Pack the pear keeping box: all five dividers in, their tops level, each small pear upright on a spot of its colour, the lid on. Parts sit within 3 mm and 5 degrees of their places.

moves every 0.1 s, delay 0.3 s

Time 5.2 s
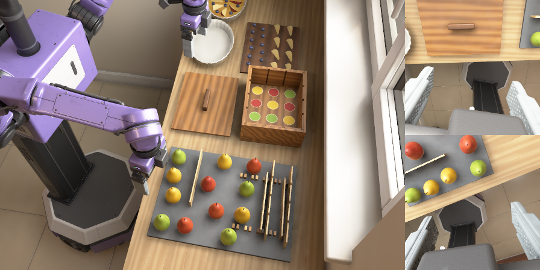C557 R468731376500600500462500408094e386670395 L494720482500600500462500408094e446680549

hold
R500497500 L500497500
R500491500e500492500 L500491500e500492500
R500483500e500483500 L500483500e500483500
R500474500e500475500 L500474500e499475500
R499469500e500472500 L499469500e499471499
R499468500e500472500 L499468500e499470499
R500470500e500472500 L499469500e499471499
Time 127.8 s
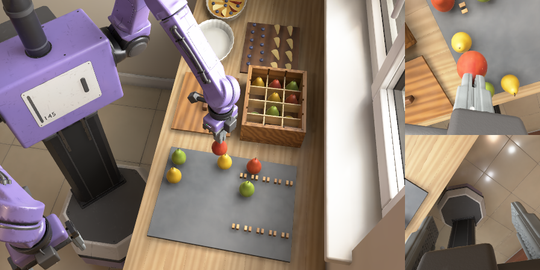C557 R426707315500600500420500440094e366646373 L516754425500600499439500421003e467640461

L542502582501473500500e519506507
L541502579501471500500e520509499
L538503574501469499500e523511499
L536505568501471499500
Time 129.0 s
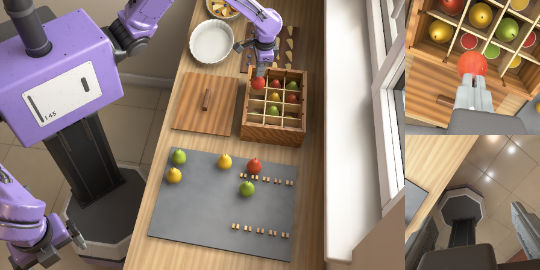C557 R426707315500600500420500440094e366646373 L549760489500600499510499400003e488649476

hold
hold
L501507500
L501515500
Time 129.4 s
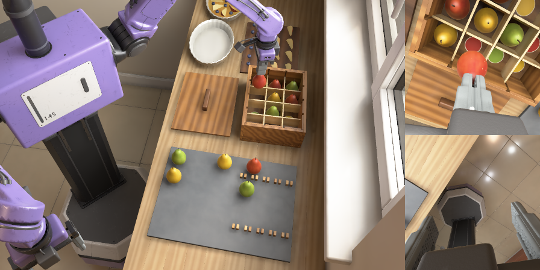C557 R426707314500600500420500440094e366646373 L549760490500600500511500401003e488649476

L501525500
L500532500
L500537500
L500540500
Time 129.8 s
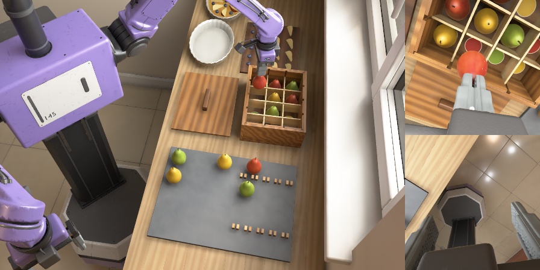C557 R426707315500600500420500440094e366646373 L550763490500600500511500401003e491651476

L500538500
L500535500
L500527500
L500520500
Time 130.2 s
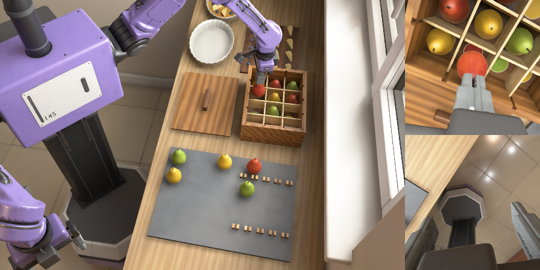C557 R426707315500600500420500440094e366646373 L550773490500600500511500401003e496655477

L499511500
hold
hold
hold
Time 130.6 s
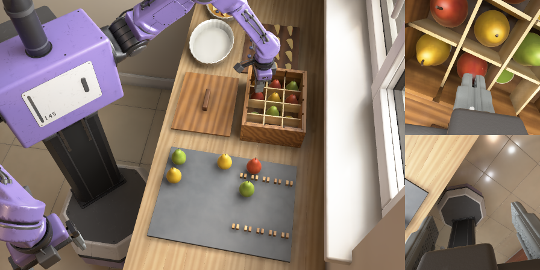C557 R426707315500600500420500440094e366646373 L550784490500600500511500401003e502662478

hold
hold
L500502500500500500520
hold
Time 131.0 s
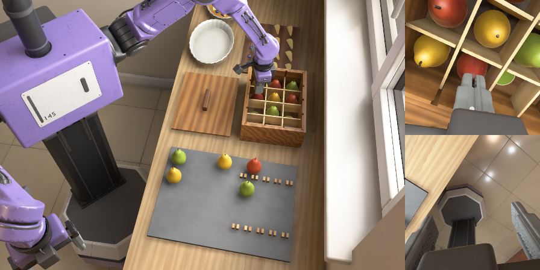C557 R426707315500600500420500440094e366646373 L550785490500600500511500401003e502662478

L500501500
hold
L499492500
L499480500
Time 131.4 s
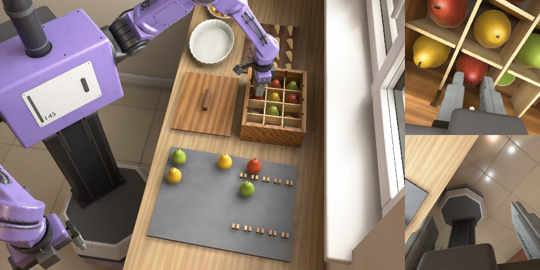C557 R426707315500600500420500440094e366646373 L550785490500600500511500401023e502662478

L499469493
L497462481500501500500
L494467464500506500500
L490477446500514500500
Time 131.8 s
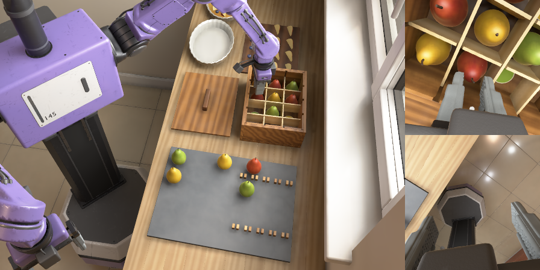C557 R426707315500600500420500440094e366646373 L550780490500600500511500401023e499659477

L488489431500521500500
L487497423500523500500
L487500420500523501500
L486501418500522501500
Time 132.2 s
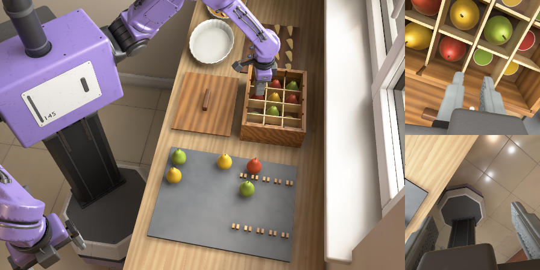C557 R426707315500600500420500440094e366646373 L548772477501600500502500400023e493654472

L486502418500522501500
L485502417499522500500
L486502417499523500500
L486502417499524500500
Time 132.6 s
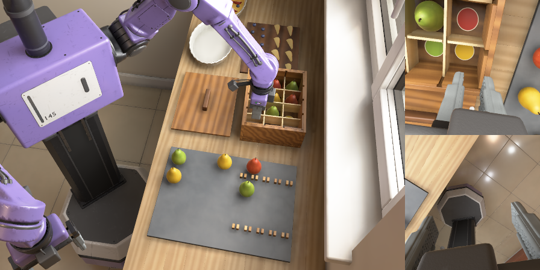C557 R426707315500600500420500440094e366646373 L543771448500600501472501404023e489653458

L486504419499523500500
L486507421499521500500
L488514429499517500500
L490522442499513500500
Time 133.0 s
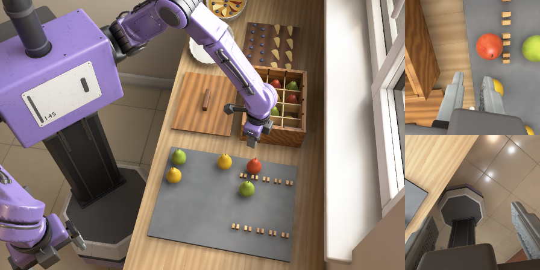C557 R426707315500600500420500440094e366646373 L539772420500600501448501415023e486657446

L494528461499509500500
L497529479
L500524492
hold
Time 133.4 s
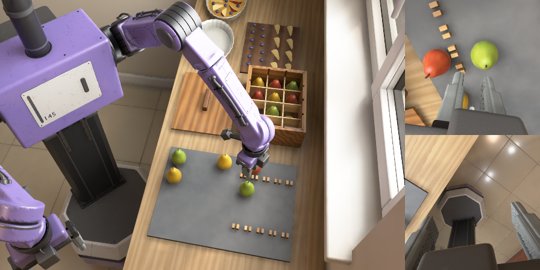C557 R426707314500600500420500440094e366646373 L535778399500600500434501425023e486666436

L501506500500500500500
L500501500
hold
hold
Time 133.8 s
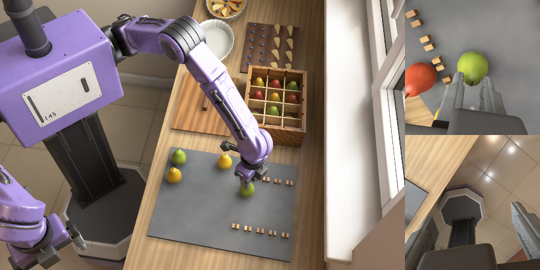C557 R426707315500600500420500440094e366646373 L535785397500600500433500426023e488670434

L500500500500500500483
hold
hold
hold
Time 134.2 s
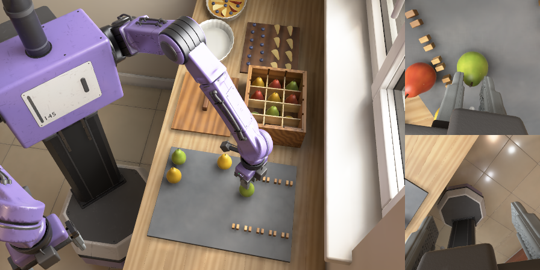C557 R426707314500600500420500440094e366646373 L535785397500600500433500426023e488670434

L500498500
L500492500
L500483500
L500469500
L500455501e485475510
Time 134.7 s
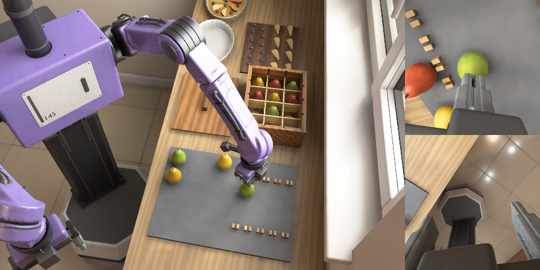C557 R426707314500600500420500440094e366646373 L535784397500600500433500426003e488670434

L500441501e481469514
L502435504500499500500e481468518
L512443517500496500500e489473523
L525457534500491500500e499481526
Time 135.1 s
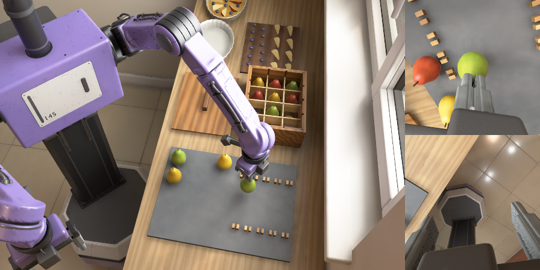C557 R426707315500600500420500440094e366646373 L535774397500600500433500426003e485665436

L538476552500486501500e511490527
L547490562500482501500
L551498568500481501500
L552501570500480500500
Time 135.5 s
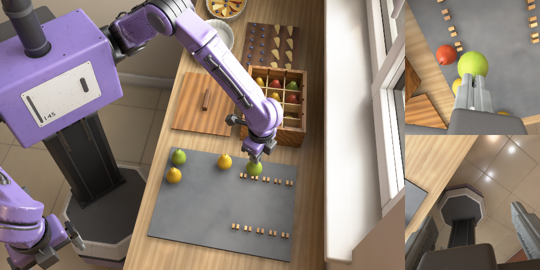C557 R426707314500600500420500440094e366646373 L540756404501600500437500422003e481656443

L551503570500477499500
L550505569501476499500
L547508565501479499500
L543511559501486500500
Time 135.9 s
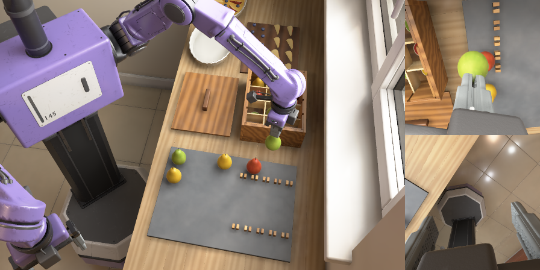C557 R426707315500600500420500440094e366646373 L556755426499600499456499410003e488656452

L534513546500491500500
L524512533500494500500
L513508518500496499500
hold
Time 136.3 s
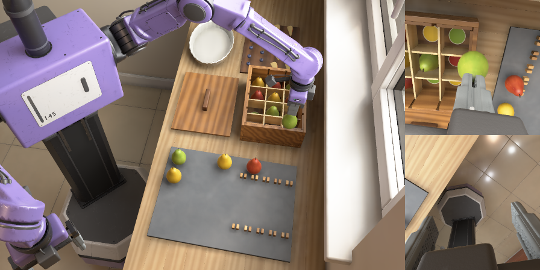C557 R426707315500600500420500440094e366646373 L572757447500600500477500403003e498661460

hold
L500499500
hold
hold
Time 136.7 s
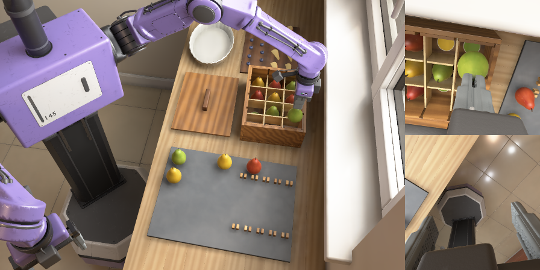C557 R426707315500600500420500440094e366646373 L576760454500600500481500402003e503666464

L500507501
L500515501
L499525501
L500531501
L500536500
